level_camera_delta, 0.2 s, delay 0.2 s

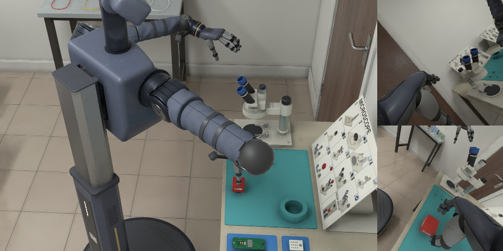R 145 1390 1297, 0 100 0, 14 0 99, 57, tips 15 11 124, 24 83 125, 6 83 125, -10 40 66, -22 39 60. L 123 1236 1834, 57 76 -31, -63 65 42, 96, tips 15 12 123, 21 -106 124, 4 -106 125, -13 -107 122, -28 -104 102. Base. Camera 2255, -2 66 75, 100 3 0

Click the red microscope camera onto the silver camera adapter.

R498510499500500500499t500500500i500500500r500500499l500500500 L500500500 B500500500
